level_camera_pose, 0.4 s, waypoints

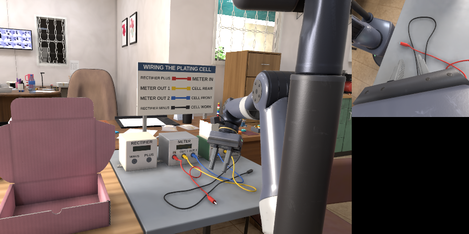R 153 313 817, -29 83 -48, -85 1 53, 35. Base. Camera 396, 1 18 98, 100 -3 0
R538578454471583452415501553035 B500500500

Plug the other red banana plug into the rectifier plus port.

R533581440495585448401501512035
